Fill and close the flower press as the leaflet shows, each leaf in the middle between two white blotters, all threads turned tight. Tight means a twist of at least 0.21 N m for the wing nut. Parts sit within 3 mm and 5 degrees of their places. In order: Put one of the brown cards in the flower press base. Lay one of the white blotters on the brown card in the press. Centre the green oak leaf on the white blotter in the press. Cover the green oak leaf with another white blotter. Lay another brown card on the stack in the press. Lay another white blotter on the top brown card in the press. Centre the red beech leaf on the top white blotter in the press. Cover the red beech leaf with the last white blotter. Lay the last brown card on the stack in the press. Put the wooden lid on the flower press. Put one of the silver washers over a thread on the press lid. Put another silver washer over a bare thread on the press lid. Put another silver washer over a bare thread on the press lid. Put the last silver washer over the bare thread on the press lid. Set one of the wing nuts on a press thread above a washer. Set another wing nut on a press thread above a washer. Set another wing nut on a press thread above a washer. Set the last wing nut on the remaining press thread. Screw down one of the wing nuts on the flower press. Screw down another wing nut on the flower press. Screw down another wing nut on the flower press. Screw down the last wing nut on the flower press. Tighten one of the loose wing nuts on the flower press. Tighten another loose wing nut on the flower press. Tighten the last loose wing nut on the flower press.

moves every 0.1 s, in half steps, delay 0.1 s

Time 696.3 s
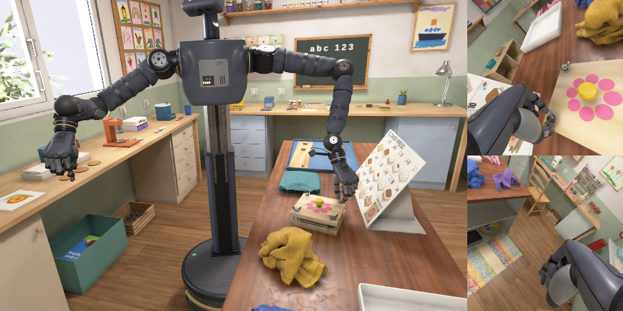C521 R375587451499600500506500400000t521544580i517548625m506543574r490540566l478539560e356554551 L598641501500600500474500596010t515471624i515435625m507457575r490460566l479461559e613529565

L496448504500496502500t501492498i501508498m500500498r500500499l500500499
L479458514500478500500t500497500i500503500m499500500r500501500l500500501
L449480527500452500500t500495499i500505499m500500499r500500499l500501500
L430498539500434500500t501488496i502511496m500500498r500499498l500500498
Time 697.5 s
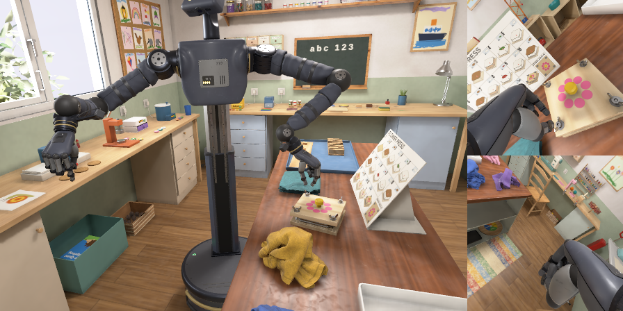C521 R375587451499600500506500400000t521544580i517548625m506543574r490540566l478539560e356554551 L570632517500600499407500537003t515466625i516440626m506457574r490460566l479461560e606539553

hold
L500504498500500500500
hold
hold
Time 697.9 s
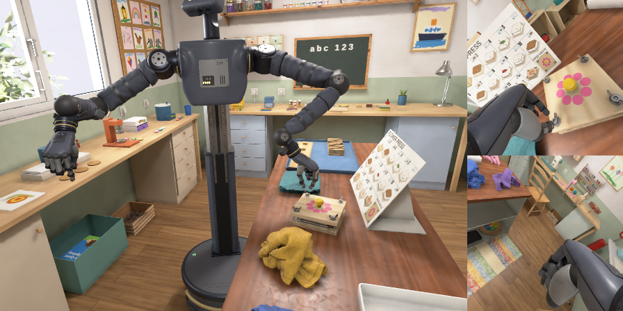C521 R375587451499600500506500400000t521544580i517548625m506543574r490540566l478539560e356554551 L569635517500600500406500534003t515467625i516440626m506457575r490460566l479461560e604541552

hold
Le504508517
Le505518529
Le507520533
Le505520531
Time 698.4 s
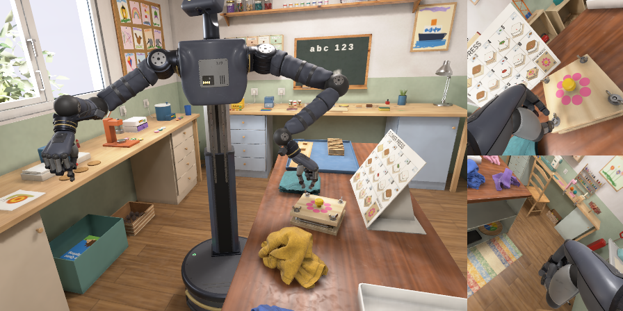C521 R374587450500600500506500400000t521544580i517548625m506543574r490540566l478539560e356553551 L569635517500600500406500534003t515467625i516440626m506457575r490460566l479461560e604543554

L502504500e505518529
Le502512518
hold
hold
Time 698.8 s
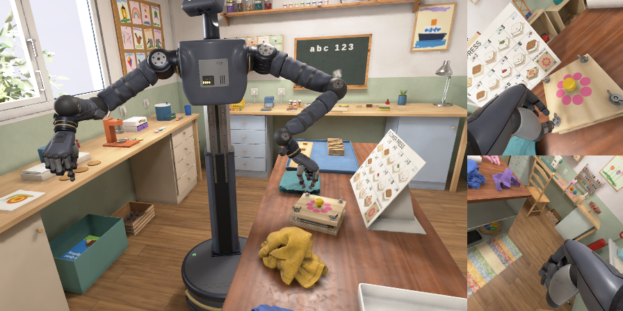C521 R375587451499600500506500400000t521544580i517548625m506543574r490540566l478539560e356554551 L569635517500600500406500534003t515467625i516440626m506457575r490460566l479461560e605547560

L502516500
L504530500500502500500
L502536500
L502532500
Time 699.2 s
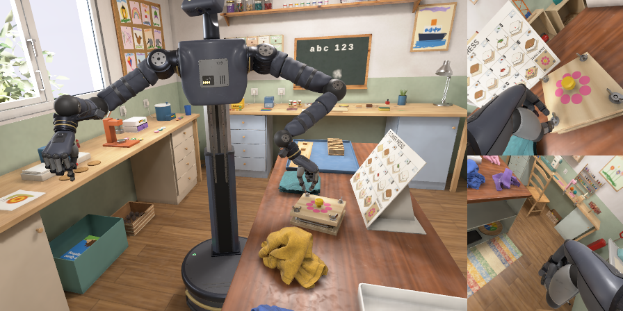C521 R375587451499600500506500400000t521544580i517548625m506543574r490540566l478539560e356554551 L569638517500600500406500534003t515467625i516440626m506457575r490460566l479461560e604549560

L502520500
L500508500500504500500t500498500i500501500
L500502500500518500500i500502500
L502502500500532500500
